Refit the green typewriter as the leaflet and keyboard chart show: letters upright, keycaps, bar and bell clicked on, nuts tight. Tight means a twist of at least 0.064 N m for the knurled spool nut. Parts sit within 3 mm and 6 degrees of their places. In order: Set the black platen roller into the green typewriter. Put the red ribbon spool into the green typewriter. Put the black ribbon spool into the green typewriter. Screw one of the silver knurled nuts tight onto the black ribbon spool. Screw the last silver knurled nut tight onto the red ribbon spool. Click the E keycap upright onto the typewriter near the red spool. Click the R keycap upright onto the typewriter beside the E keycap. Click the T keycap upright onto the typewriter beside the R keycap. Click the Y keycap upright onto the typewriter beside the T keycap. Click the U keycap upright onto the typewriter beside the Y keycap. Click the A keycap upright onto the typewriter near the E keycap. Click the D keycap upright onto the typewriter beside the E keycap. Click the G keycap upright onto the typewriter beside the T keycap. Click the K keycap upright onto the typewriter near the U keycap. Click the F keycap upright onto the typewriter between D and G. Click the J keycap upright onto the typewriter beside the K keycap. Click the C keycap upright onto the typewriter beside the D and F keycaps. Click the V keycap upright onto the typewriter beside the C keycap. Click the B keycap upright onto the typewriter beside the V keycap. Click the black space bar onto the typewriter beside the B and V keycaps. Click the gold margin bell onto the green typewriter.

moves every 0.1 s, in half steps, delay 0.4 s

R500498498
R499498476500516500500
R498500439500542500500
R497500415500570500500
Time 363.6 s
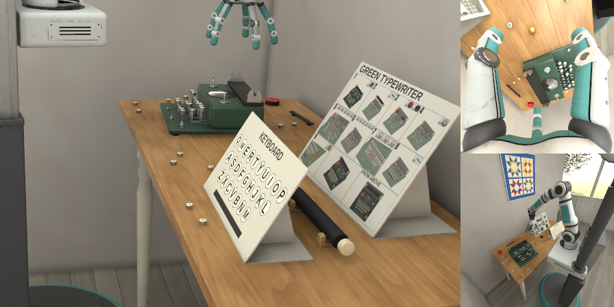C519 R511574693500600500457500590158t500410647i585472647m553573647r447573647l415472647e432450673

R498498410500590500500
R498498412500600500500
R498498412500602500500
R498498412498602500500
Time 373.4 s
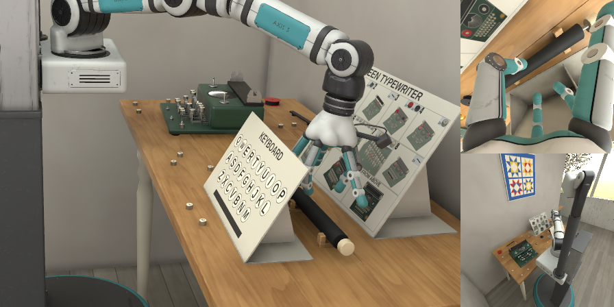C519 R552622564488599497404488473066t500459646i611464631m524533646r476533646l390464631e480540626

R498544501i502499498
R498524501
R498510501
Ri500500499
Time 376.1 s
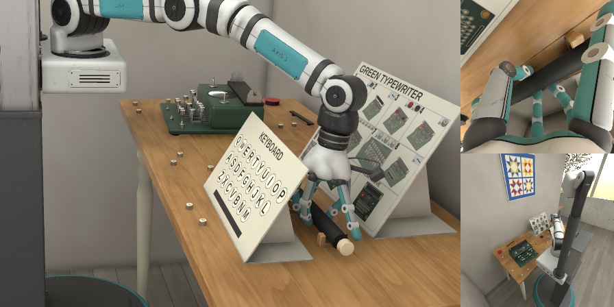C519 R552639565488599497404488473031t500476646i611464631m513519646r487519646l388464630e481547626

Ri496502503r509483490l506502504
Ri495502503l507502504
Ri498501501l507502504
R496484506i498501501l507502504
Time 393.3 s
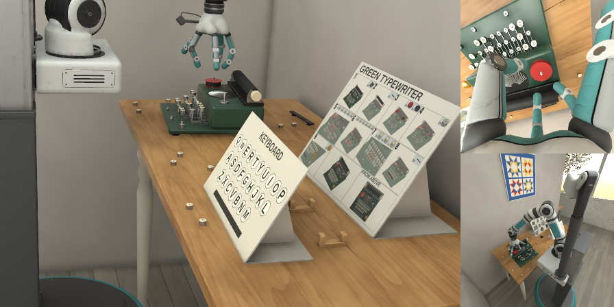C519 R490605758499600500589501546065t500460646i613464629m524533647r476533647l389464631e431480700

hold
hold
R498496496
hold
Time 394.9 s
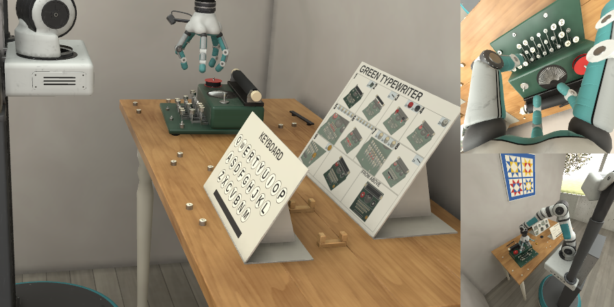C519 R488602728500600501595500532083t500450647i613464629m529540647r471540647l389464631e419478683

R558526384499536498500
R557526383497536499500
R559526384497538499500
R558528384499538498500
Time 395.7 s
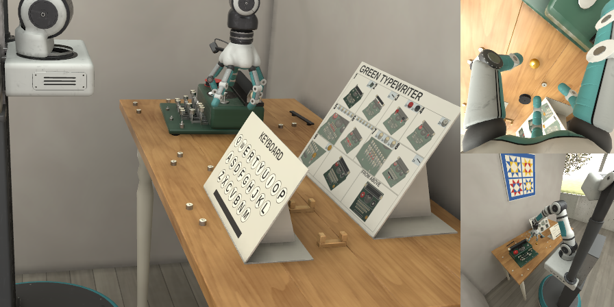C519 R513613679500600500598501479085t500449647i613464629m530541647r470541647l389464631e436484671

R547552406499526498500
R538558425499518498500
R524558453497510499500
R510548478
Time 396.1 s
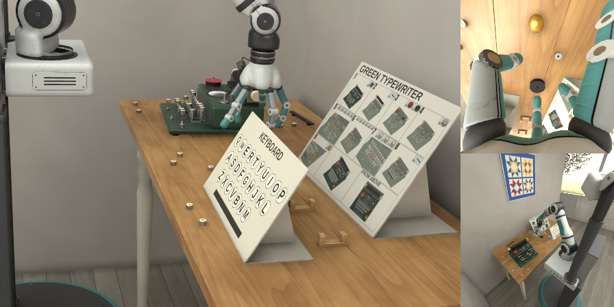C519 R526620655500600500588501453085t500449647i613464629m530541647r470541647l389464631e448492662

R504528494499502498500
hold
hold
hold
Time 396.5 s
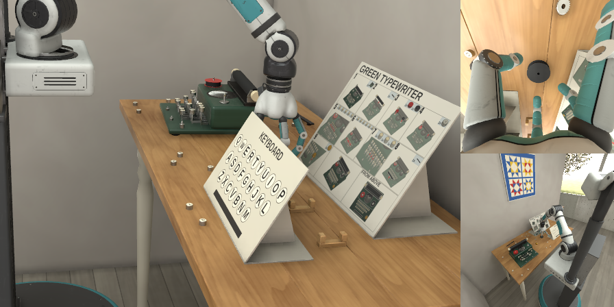C519 R534632638499600501580501441085t500449647i613464629m530541647r470541647l389464631e459503653

hold
hold
R499498503
hold
hold
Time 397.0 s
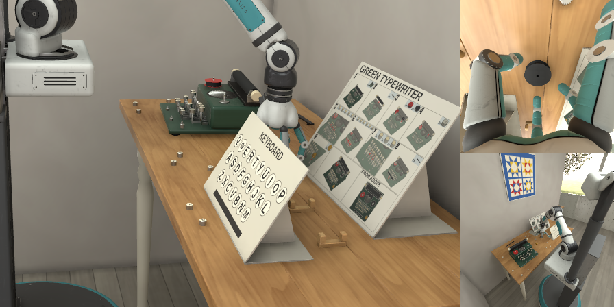C519 R535636638500600500580500440085t500449647i613464629m530541647r470541647l389464631e460505653

hold
R498516501t500504500m498497500r502497500l498499498
R498532501t500507500m496494500r504494500
R499530498t500510500m494492500r506492500
R499516498t500511500m493491500r507491500l499500499
Rt500511500m493490500r507490500
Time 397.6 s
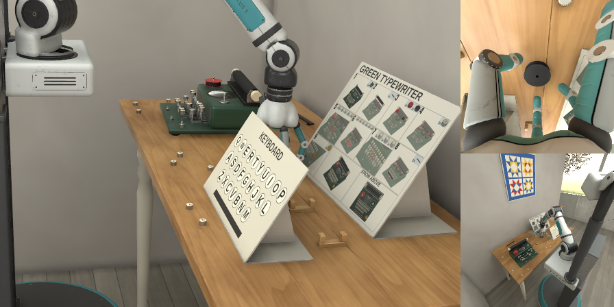C519 R535636638500600500580500440085t500449647i613464629m530541647r470541647l389464631e460505653

Rt500511500m493490500r507491500
Rt500505499i499500501m497496499r503497499
Rt500509496i495501505m495493497r505494497l502500502
Rt500512495i494502505m494491496r506492496l505501504
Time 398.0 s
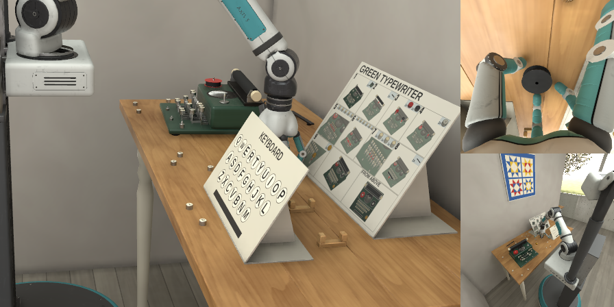C519 R535642638500600500580500440067t500459647i613464629m525534647r475534647l387463630e463508652

Rt500511496i494502505l507502506
Ri494502505l506502505
Rt500509497i494502505m494492497l506502505
R496496502i494502505
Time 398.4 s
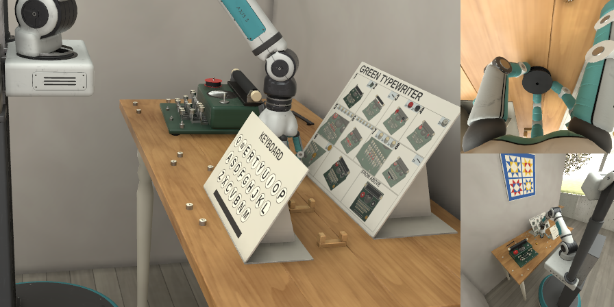C519 R535642638500600500580500440050t500468646i612464630m520527646r480527646l389464631e463508652

R494478507501498502500i494502504l504501503
R491456519500492500500
R480440545500480500500
R468436572500468500500t500510496i496501502m494493497
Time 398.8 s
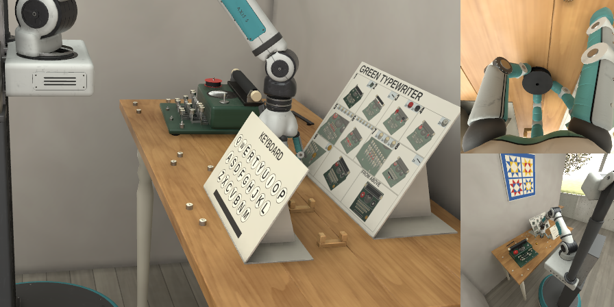C519 R535642638501600500580500440049t500469646i604466636m520527646r481527646l396466637e463508652

R462438590500460500500i495501503
R459446598500458500500
R458452600501458502500i496501502
R457454603501458502500
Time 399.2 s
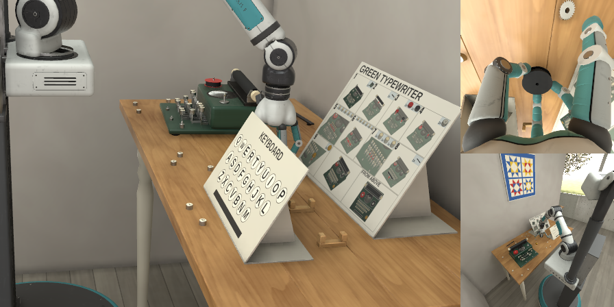C519 R533634643500600500584500446049t500469646i598468641m519526646r481526646l400467640e459502655

R457456603501468502500
R457458603500480500500i498501501
R457460603500490500500
R455460604503496501500
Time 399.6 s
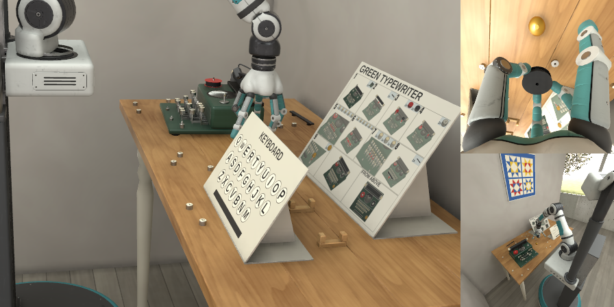C519 R525622663500600500597500474049t500469646i593469643m519527646r481526646l400467640e448492665

R455464604
R456470601
R462482594
R466496579
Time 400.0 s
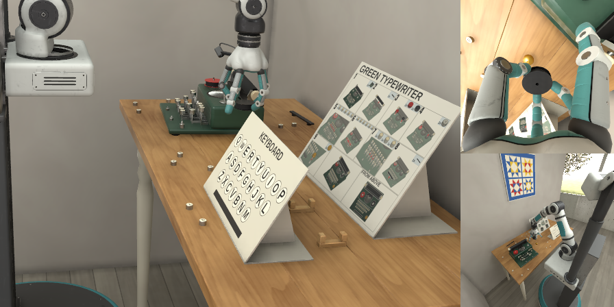C519 R515613686501600499600499491049t500469646i591470645m519527646r481526646l400467640e438485674

R478516551
R489528524
R496522506
R497506499
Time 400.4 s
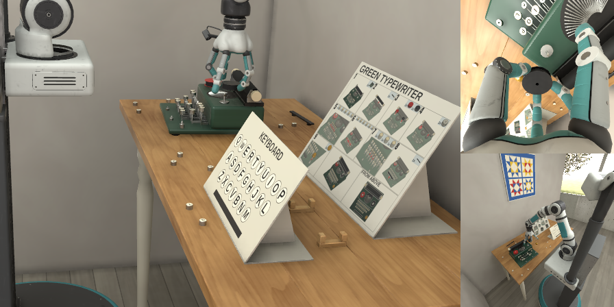C519 R506607708500600500600500492049t500469646i590470645m519527646r481526646l400467640e431482681

hold
hold
R499498498
hold
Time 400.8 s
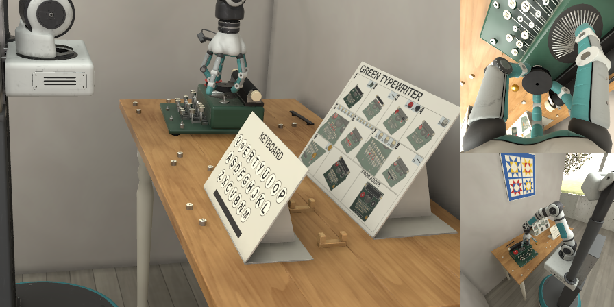C519 R503612716500600500600500492049t500469646i590470645m519527646r481526646l400467640e432483684

hold
R500498496
hold
R498498496
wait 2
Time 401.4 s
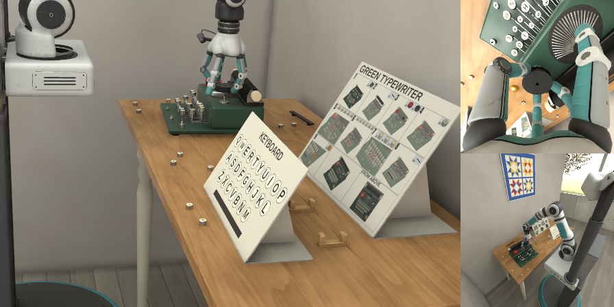C519 R503612716500600500600500492049t500469646i590470645m519527646r481526646l400467640e432483684

R499502498
R499506498
R499508498
R499510498
R499514498
R498518496
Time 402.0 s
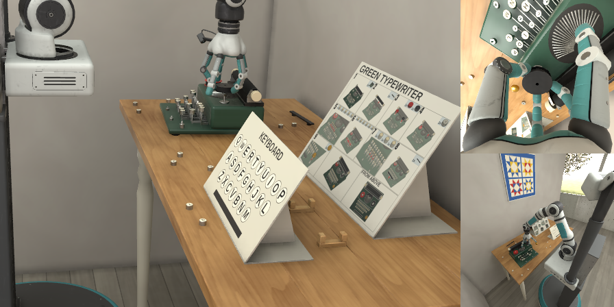C519 R503612716500600500600500492049t500469646i590470645m519527646r481526646l400467640e432483684

R498520496
R499520498
R499516498
R499508498
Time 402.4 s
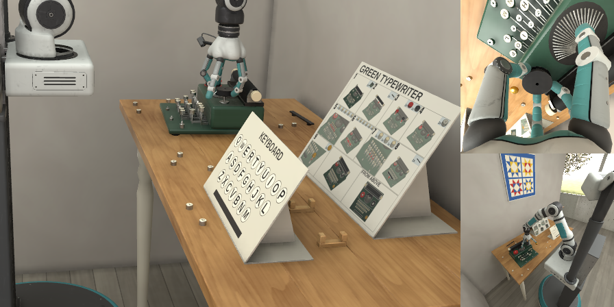C519 R503615716500600500600500492049t500469646i590470645m519527646r481526646l400467640e434484685

R498502496
hold
hold
R498502496500502500500t500505498m497497499r503497499
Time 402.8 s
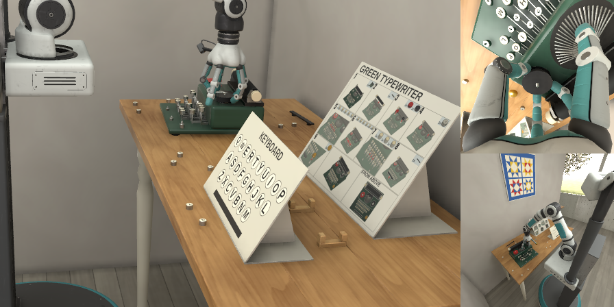C519 R504619716500600500600500492049t500469646i590470645m519527646r481526646l400467640e436486686

Rt500499500m499500500r500499500
Rm500501500r499500500
R497500499500498500500m500501500r499501500
Rt500499500m501501500
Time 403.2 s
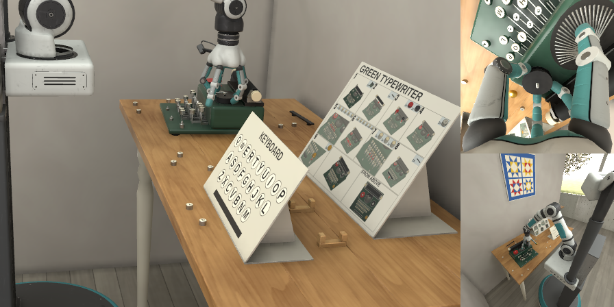C519 R504620716500600500600500491049t500469646i590470645m519527646r481526646l400467640e436486686

R499498498500498500500r499501500
R499498498500498500500t500495500i501500499m503504500r497504500l499500499
Rt500493500i512496493m503505500r497505500l494498495
Ri515495491m503504500l495498496
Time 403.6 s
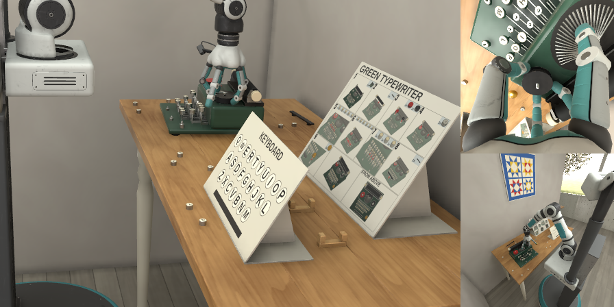C519 R503620716500600500600500492052t500467646i590470645m520528646r480527646l400467640e437486686

Ri515495490l488496490
R498494496i510497492
R498470496i508498493l492498494
R499442498i506498495
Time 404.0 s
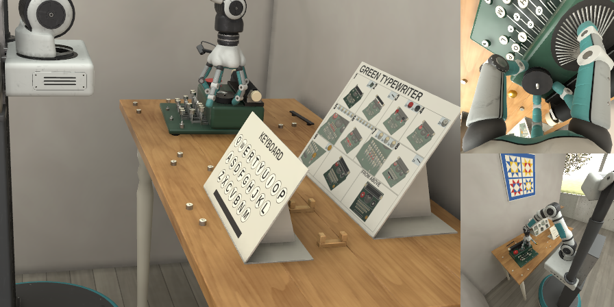C519 R503620716500600500600500493062t500461646i596469642m523532647r477531646l400467640e437486686

R499428498l496499497
R498434496l496499496
R498460496
R499486498l497499497
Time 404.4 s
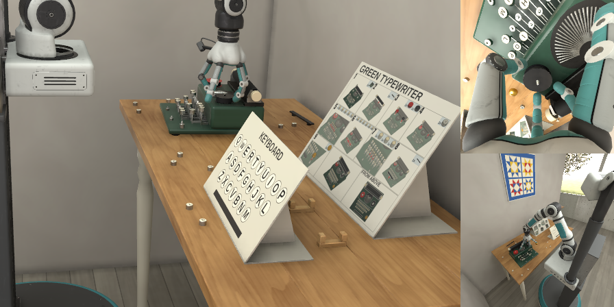C519 R503616716500600500600500493065t500459646i610465632m524533647r476533646l392465634e435485685

Rl497499498
R499498498
Rt500499500l497499497
Rt500493502i497501503m504506502r495506502l502500501
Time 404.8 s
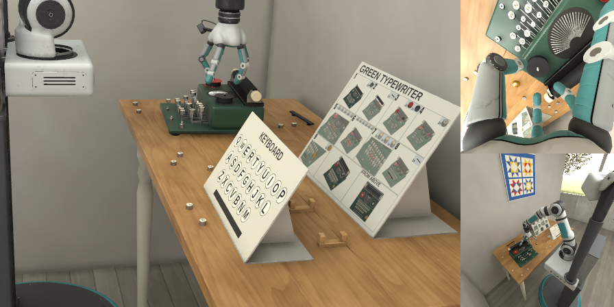C519 R503605716500600500600500492065t500459646i613463629m524533647r476533646l390464632e429481682

Rt500480504i488504509m513519504r486519504l511504508
Rt500465503i479507514m523531502r479528503l521507514
Rt500462499i477507513m524532498r476533498l523508514
Rt500472497i484505509m517523496
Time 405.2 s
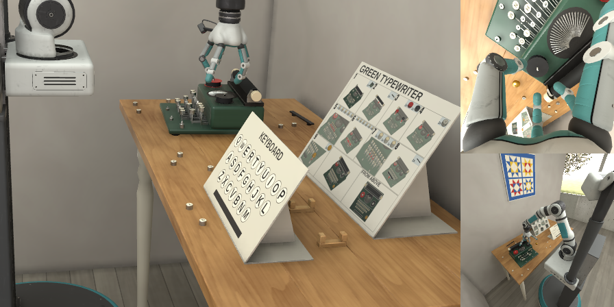C519 R503605716500600500600500493066t500459646i612463630m524533647r476533646l387463629e429481682

Rt500485496r490513496l509503505
Rt500493498
Rt500497499
Rt500501500r501500500
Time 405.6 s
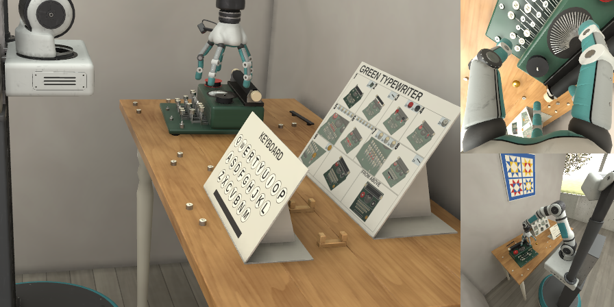C519 R503605716500600500600500492144t500420649i591470644m548565649r453564649l409470643e429481682

R498484496t500510500i496502500m498497500r503497500l504501500
R500460494500498500500t500512500i493503500m496494500r505494500l507502500
R499460468500488500500t500511500i491503500m494492500r506492500l510503500
R500482428500470500500t500508500i490503500m494492500r506492500l510503500
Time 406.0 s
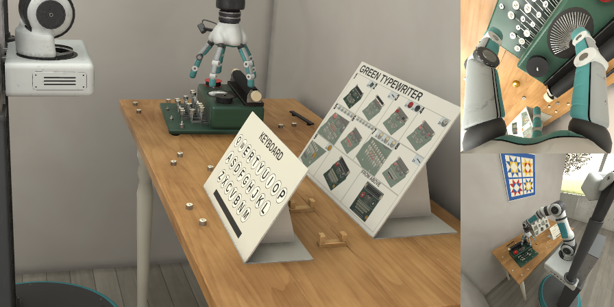C519 R503605716500600500600500492158t500409647i586472647m553572647r447572646l414472647e429481682

R503514399500454500500t500505500i490503499m494492499r506491500l510503500
R507538393500442500500t500504500i491503500m494492500r506491500l510503500
R517552397500436500500t500504500i491503500m494492500r507491500l510503500
R531558404499434498500t500505500i490503500m494491500r507491500l511504500
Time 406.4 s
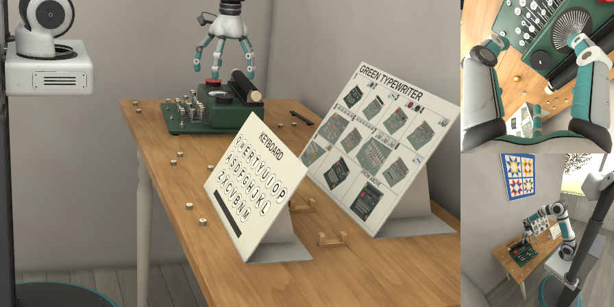C519 R504599711500600500600500499142t500423647i577475647m547565647r453565647l423475647e425480680

R548560414497434499500t500506500i490503500m494491500r507491500l511504500
R566560424497434499500t500507500i490503500m494491500r507491500l511504500
R578560439499434498500t500508500i490503500m493491500r507490500l510503500
R585558449499436498500t500508500i489503500m493491500r507490500l511503500
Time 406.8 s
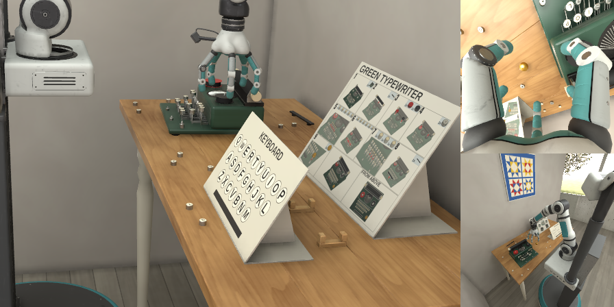C519 R507608689500600501591500542121t500429647i566479647m540555647r461554647l435479647e428480674

R579560460499442498500t500509500i489504500m493491500r507490500l511503500
R565562468499454498500t500508500i489504500m493491500r507490500l511504500
R543556479499470498500t500509500i489504500m493490500r507490500l511504500
R524548490499484498500t500510500i489504500m493490500r503496500l511504500
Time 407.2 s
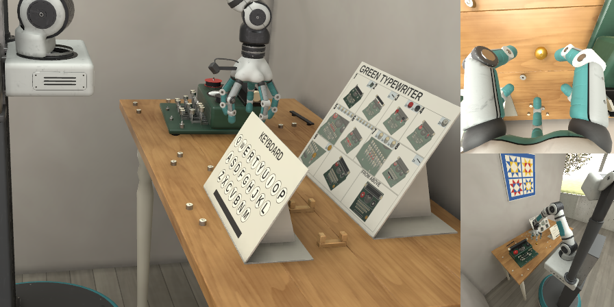C519 R522621674500600501560500580098t500438647i553482647m533545647r469543647l448483647e444488670

R509532496t500511500i494502500m497495500r503496500l506502500
Rt500511500i494502500m497496500r502497500l505501500
Rt500511500
Rt500506500
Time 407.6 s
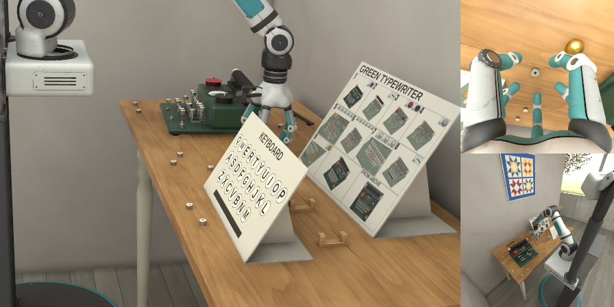C519 R534634668499600501534500594072t500448647i541487647m525534647r477531647l461487647e458501667

Rt500502499i497501499m498497499r502498499l503501499
Rt500502500i499500500m499499500r500499500l500501500
Rt500502500
Rt500502500m500501500l499500500
